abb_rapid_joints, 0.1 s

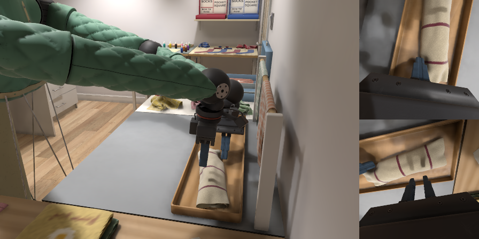R joints 90 49 -107 85 -86 77 39, 857 -375 96, -8 1 -100, -5 -100 -1, 21. L joints 70 3 -81 54 -89 66 -50, 919 -234 32, -6 -47 -88, -99 10 2, 0. Torso joints 716. Base. Camera 875 -1063 494, -11 92 -38, 99 12 -1
T_ROB_R: MoveAbsJ [90.1,48.9,-106.6,85.3,-85.6,76.5,38.5], vmax, fine, tool0;
T_ROB_R: g_MoveTo 21.4;
T_ROB_L: MoveAbsJ [70.1,2.6,-81.2,54.2,-88.8,65.5,-50.5], vmax, fine, tool0;
T_ROB_L: g_MoveTo 0.0;
Set_torso [716.1];
Set_base [0.0,0.0,0.0];

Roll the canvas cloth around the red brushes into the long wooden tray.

T_ROB_L: MoveAbsJ [70.1,2.2,-81.1,53.8,-88.5,65.9,-50.4], vmax, fine, tool0;
